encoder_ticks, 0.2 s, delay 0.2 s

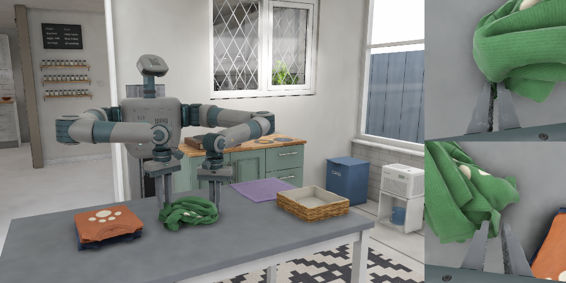R joints 93 19 -93 87 -88 88 -137, 646 -43 69, 0 0 -100, 42 -91 0, 21. L joints 89 32 -95 96 88 -84 33, 632 155 19, 1 0 -100, -52 -85 -1, 8. Torso joints 581. Base. Camera 1800 -228 517, -94 30 -19, 31 95 -1
3101,2260,993,3040,1048,3047,494,21,3063,2415,963,3141,3051,1090,2421,8,581,0,0,2048

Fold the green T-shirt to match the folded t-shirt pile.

3100,2259,993,3037,1049,3048,492,5,3062,2414,962,3140,3049,1090,2421,7,581,0,0,2048
